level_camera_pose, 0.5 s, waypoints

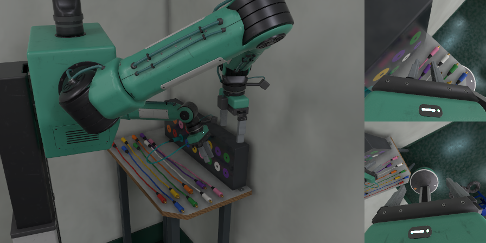R 150 518 1049, 0 100 0, 31 0 -95, 110. L 107 799 1366, 42 89 -19, -44 2 -90, 30. Base. Camera 1738, 0 42 91, 100 0 0
R537629512500600500531500405110 L527700591542589481456502410030 B500500500

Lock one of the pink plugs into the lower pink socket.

R538629512500600500531500405110 L535720576521590463414499450030
